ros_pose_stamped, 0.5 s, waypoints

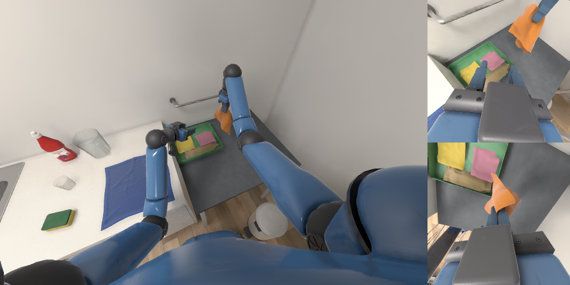R 729 -189 1105, 14 5 -99, 68 -73 5, 6. L 619 26 1102, 68 -49 -54, -59 -80 -2, 50. Base. Head -10 52. Camera 104 -13 1631, 60 -11 -79, -17 -98 0
right_pose: {position: {x: 0.7290, y: -0.1892, z: 1.1050}, orientation: {x: -0.927, y: -0.367, z: -0.073, w: 0.000}}
right_gripper: {position: 0.0062}
left_pose: {position: {x: 0.6194, y: 0.0261, z: 1.1023}, orientation: {x: 0.832, y: -0.280, z: 0.457, w: 0.141}}
left_gripper: {position: 0.0498}
base: {forward: 0.0000, left: 0.0000, turn_left: 0.000}
head: {pan: -0.176, tilt: 0.909}

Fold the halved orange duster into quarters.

right_pose: {position: {x: 0.7314, y: -0.1990, z: 1.1054}, orientation: {x: -0.857, y: -0.510, z: -0.070, w: -0.010}}
right_gripper: {position: 0.0055}
left_pose: {position: {x: 0.6398, y: -0.0139, z: 1.0946}, orientation: {x: 0.813, y: -0.353, z: 0.429, w: 0.176}}
base: {forward: -0.0002, left: -0.0001, turn_left: 0.000}
